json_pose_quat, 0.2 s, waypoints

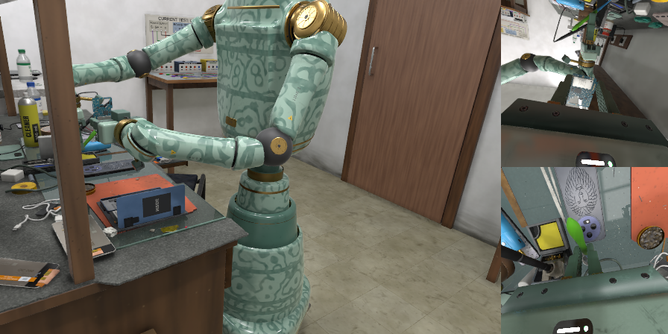R 542 -242 88, -13 1 -99, -2 100 1, 12. L 513 -27 212, 15 -99 0, 99 15 0, 45. Base. Camera 737 920 450, -55 -76 -35, -82 57 6
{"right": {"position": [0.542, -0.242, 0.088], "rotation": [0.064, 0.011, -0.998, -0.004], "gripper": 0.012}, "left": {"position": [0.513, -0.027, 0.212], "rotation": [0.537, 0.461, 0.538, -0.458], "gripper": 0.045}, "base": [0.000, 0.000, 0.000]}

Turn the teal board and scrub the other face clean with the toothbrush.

{"right": {"position": [0.542, -0.243, 0.085], "rotation": [0.064, 0.009, -0.998, -0.004], "gripper": 0.000}, "left": {"position": [0.514, -0.028, 0.212], "rotation": [0.537, 0.463, 0.539, -0.455], "gripper": 0.040}}
